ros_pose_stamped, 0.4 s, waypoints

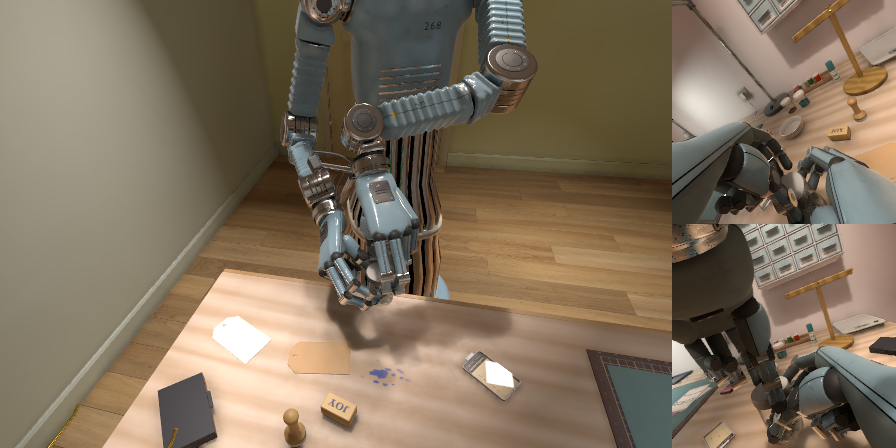R 539 -176 102, 39 77 -50, 90 -44 1, 38, tips 16 65 127, 27 119 128, 6 119 128, -10 64 58, -22 62 51. L 548 -172 140, -4 -1 -100, -99 -13 4, 56, tips 16 -54 128, 25 -128 127, 7 -125 127, -9 -63 71, -21 -61 63. Camera 1008 -287 591, -80 7 -60, 13 99 -5
right_pose: {position: {x: 0.5395, y: -0.1761, z: 0.1015}, orientation: {x: -0.734, y: -0.462, z: -0.425, w: 0.259}}
right_gripper: {position: 0.0379}
right_thumb: {thumb_x: 0.0163, thumb_y: 0.0648, thumb_z: 0.1270}
right_index: {index_x: 0.0268, index_y: 0.1191, index_z: 0.1282}
right_middle: {middle_x: 0.0064, middle_y: 0.1193, middle_z: 0.1280}
right_ring: {ring_x: -0.0095, ring_y: 0.0643, ring_z: 0.0576}
right_little: {little_x: -0.0216, little_y: 0.0623, little_z: 0.0510}
left_pose: {position: {x: 0.5480, y: -0.1721, z: 0.1395}, orientation: {x: 0.750, y: -0.661, z: -0.010, w: 0.016}}
left_gripper: {position: 0.0560}
left_thumb: {thumb_x: 0.0163, thumb_y: -0.0538, thumb_z: 0.1278}
left_index: {index_x: 0.0254, index_y: -0.1278, index_z: 0.1272}
left_middle: {middle_x: 0.0068, middle_y: -0.1248, middle_z: 0.1269}
left_ring: {ring_x: -0.0091, ring_y: -0.0630, ring_z: 0.0711}
left_little: {little_x: -0.0209, little_y: -0.0608, little_z: 0.0627}

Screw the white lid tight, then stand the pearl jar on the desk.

right_pose: {position: {x: 0.5404, y: -0.1757, z: 0.1021}, orientation: {x: -0.736, y: -0.460, z: -0.425, w: 0.258}}
right_gripper: {position: 0.0236}
right_thumb: {thumb_x: 0.0187, thumb_y: 0.0891, thumb_z: 0.1218}
right_index: {index_x: 0.0241, index_y: 0.0991, index_z: 0.1246}
right_middle: {middle_x: 0.0059, middle_y: 0.0996, middle_z: 0.1233}
right_ring: {ring_x: -0.0098, ring_y: 0.0635, ring_z: 0.0588}
right_little: {little_x: -0.0214, little_y: 0.0624, little_z: 0.0512}
left_pose: {position: {x: 0.5480, y: -0.1720, z: 0.1375}, orientation: {x: 0.776, y: -0.630, z: -0.012, w: 0.013}}
left_gripper: {position: 0.0515}
left_thumb: {thumb_x: 0.0163, thumb_y: -0.0541, thumb_z: 0.1276}
left_index: {index_x: 0.0255, index_y: -0.1249, index_z: 0.1272}
left_middle: {middle_x: 0.0068, middle_y: -0.1233, middle_z: 0.1269}
left_ring: {ring_x: -0.0092, ring_y: -0.0630, ring_z: 0.0723}
left_little: {little_x: -0.0204, little_y: -0.0609, little_z: 0.0625}
